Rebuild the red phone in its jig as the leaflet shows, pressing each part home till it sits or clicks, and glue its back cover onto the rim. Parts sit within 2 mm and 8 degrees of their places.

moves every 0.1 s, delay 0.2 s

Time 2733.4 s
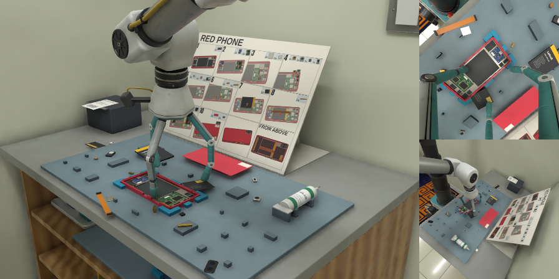C520 R483596448496599514544490589115t500436699i555531700m444532699e516481362

hold
Rm501500501
hold
hold
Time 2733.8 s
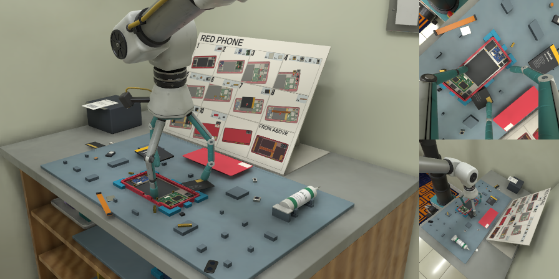C520 R483595448497599514544489589116t500435699i555531700m444532699e516482362

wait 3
Rt500502501
Rm501500502
hold
hold
R499506499
R500502498501503502500
R501497497501505502500t500502500
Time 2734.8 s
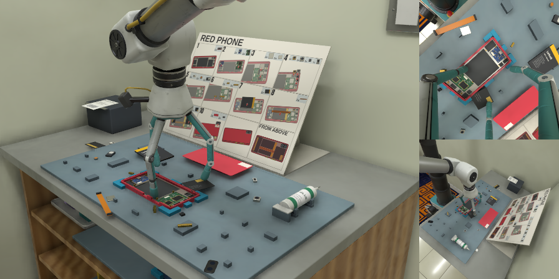C520 R483595448497599514544489589115t500435700i555531700m444532700e516482362

R501496497501505502500
Rm499499500
Rt500499500m499499499
Rm499500499
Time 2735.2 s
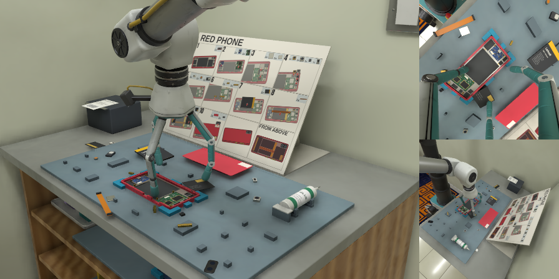C520 R484594448496599515548489587114t500437700i555531700m445532701e516481360

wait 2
R498505500500500499500
R498509500
R497510500500497499500
R496507501500494500500e500499509
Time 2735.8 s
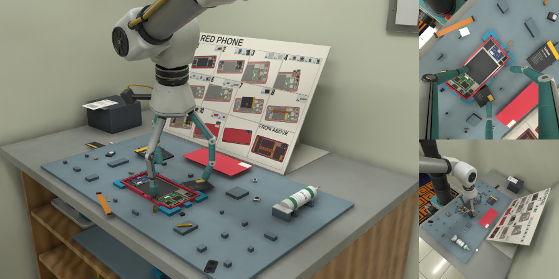C520 R484594448496599515548489587115t500436700i555531700m444532700e516481360

R496507501
Rt500499500
hold
hold
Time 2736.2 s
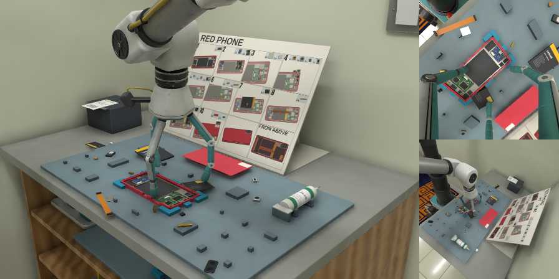C520 R483596448495599514544490589115t500436699i555531700m444532700e516481362

hold
hold
hold
Rm501501501
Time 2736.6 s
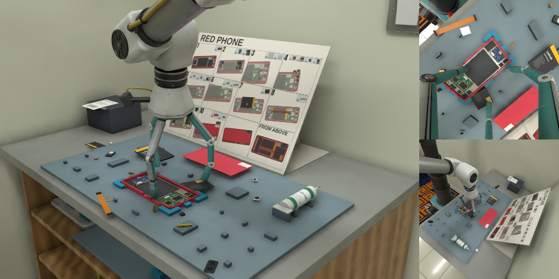C520 R483596449496599514544489589115t500435699i555531700m444532699e516481362

hold
hold
Rt500501501
hold
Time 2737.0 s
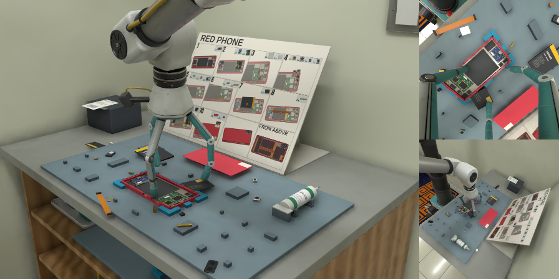C520 R483595449497599514544489589115t500435699i555531700m444532699e516481362

hold
Rm501502501
Rt500501500
hold
Rt500502500
R498506499
R500501498501502501500
R501496497501505501500
R501495497
R500496498500503501500t500500501
R498498499t500499500m499499500
hold
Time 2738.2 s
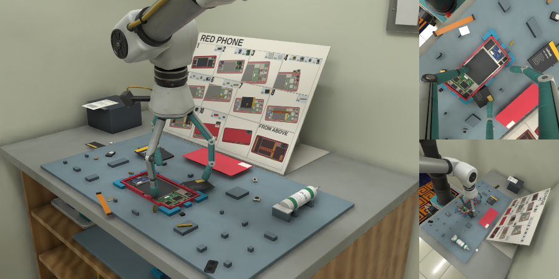C520 R484595448497599515548489587114t500437700i555531700m445534700e516481361

hold
hold
R498505499501500499500
R498509500
R497511500500497500500
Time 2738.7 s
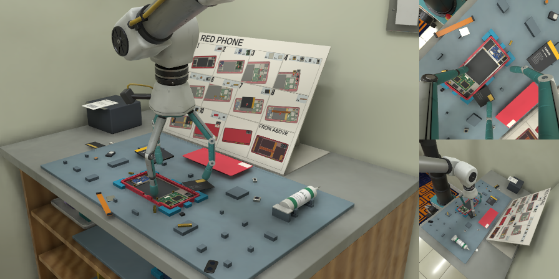C520 R484594448496599514548489587115t500436700i555531700m445533700e516481361

R496508501500494500500
R496507501
hold
R498506499501499500500
